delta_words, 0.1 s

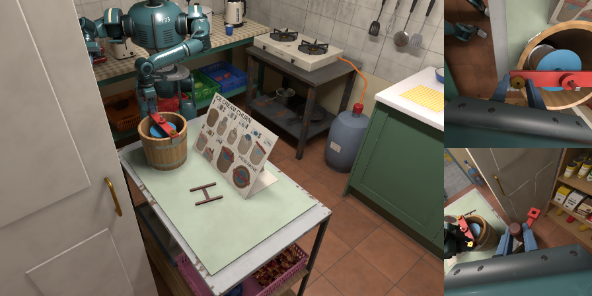R -586 605 1239, 7 64 -77, -100 0 -9, 21. L -328 782 1213, 0 100 0, 39 0 -92, 35. Base. Camera 1835, 0 64 77, 100 0 0

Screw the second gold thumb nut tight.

R right 0 tipaway 0 close 20 L right 0 cw 1 close 35 B500500500
